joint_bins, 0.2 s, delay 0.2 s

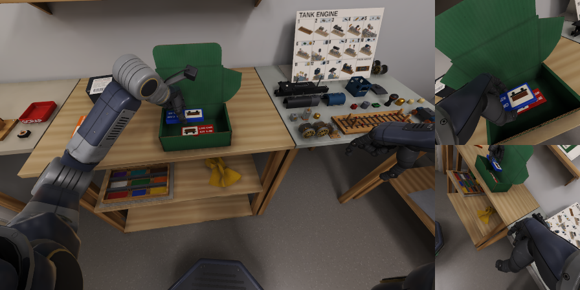R joints 84 68 -48 111 96 -101 -18, 368 -332 961, 0 1 -100, 77 64 0, 44, tips 15 6 124, 15 87 125, 6 43 74, -10 40 66, -21 39 60. L joints 34 65 -53 100 41 -95 55, 554 141 925, 4 -25 -97, -98 -19 1, 29, tips 15 -17 124, 15 -77 126, 6 -45 63, -10 -43 56, -22 -41 51. Torso joints 455. Base. Camera 110 4 1312, 64 4 -77, 6 -100 0

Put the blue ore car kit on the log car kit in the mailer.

128 128 128 128 128 128 127 117 128 128 128 128 128 128 128 128 128 128 128 128 128 128 128 132 113 117 126 116 143 127 37 128 128 128 128 128 128 128 128 128 128 128 128 128 128 128 128 128 128 128
